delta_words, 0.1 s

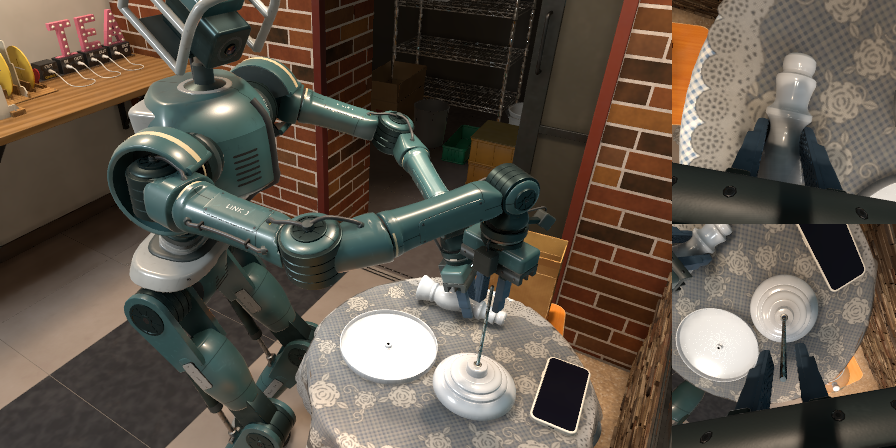R 250 589 684, 0 100 0, 64 0 -77, 24. L 284 783 884, 27 95 -16, -51 0 -86, 34. Base. Camera 1562, -1 54 84, 100 1 0

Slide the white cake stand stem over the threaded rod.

R right 0 L tipaway 0 close 10 B500500500
